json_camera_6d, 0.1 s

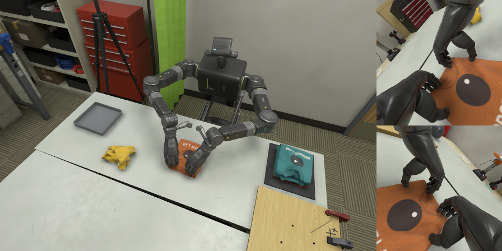R -71 179 1186, 0 65 76, 10 76 -64, 56, tips 15 11 124, 21 82 125, 4 82 126, -13 83 122, -28 85 109. L 33 215 1157, 0 64 77, 81 -44 37, 56, tips 15 -11 124, 21 -82 125, 4 -83 125, -13 -83 121, -28 -85 109. Base. Camera 1026, 2 -68 -73
{"right": {"position": [-0.071, 0.179, 1.186], "rotation": [0.995, -0.072, 0.062, 0.096, 0.759, -0.644], "gripper": 0.056, "thumb": [0.015, 0.011, 0.124], "index": [0.021, 0.082, 0.125], "middle": [0.004, 0.082, 0.126], "ring": [-0.013, 0.083, 0.122], "little": [-0.028, 0.085, 0.109]}, "left": {"position": [0.033, 0.215, 1.157], "rotation": [-0.580, -0.623, 0.525, 0.815, -0.444, 0.373], "gripper": 0.056, "thumb": [0.015, -0.011, 0.124], "index": [0.021, -0.082, 0.125], "middle": [0.004, -0.083, 0.125], "ring": [-0.013, -0.083, 0.121], "little": [-0.028, -0.085, 0.109]}, "base": [0.000, 0.000, 0.000]}

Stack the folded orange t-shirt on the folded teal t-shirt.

{"right": {"position": [-0.072, 0.186, 1.194], "rotation": [0.995, -0.073, 0.062, 0.096, 0.759, -0.644], "gripper": 0.056, "thumb": [0.015, 0.011, 0.124], "index": [0.021, 0.082, 0.125], "middle": [0.004, 0.082, 0.126], "ring": [-0.013, 0.083, 0.122], "little": [-0.028, 0.085, 0.109]}, "left": {"position": [0.033, 0.222, 1.164], "rotation": [-0.580, -0.623, 0.525, 0.815, -0.444, 0.373], "gripper": 0.056, "thumb": [0.015, -0.011, 0.124], "index": [0.021, -0.082, 0.125], "middle": [0.004, -0.083, 0.125], "ring": [-0.013, -0.083, 0.121], "little": [-0.028, -0.085, 0.109]}, "base": [0.000, 0.000, 0.000]}
